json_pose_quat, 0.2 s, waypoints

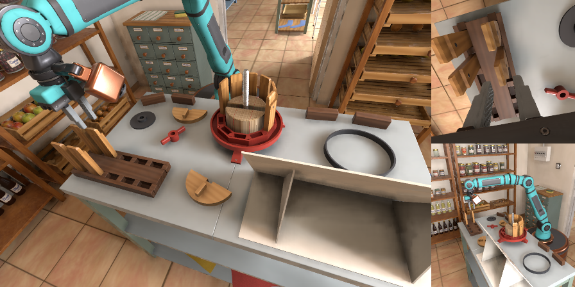R 720 -460 178, 0 1 -100, -90 44 0, 28. Camera 1179 -123 508, -68 0 -74, 11 99 -10
{"arm": {"position": [0.720, -0.460, 0.178], "rotation": [0.004, -0.529, 0.849, 0.003], "gripper": 0.028}}

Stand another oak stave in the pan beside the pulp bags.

{"arm": {"position": [0.721, -0.465, 0.173], "rotation": [0.001, -0.544, 0.839, 0.001]}}
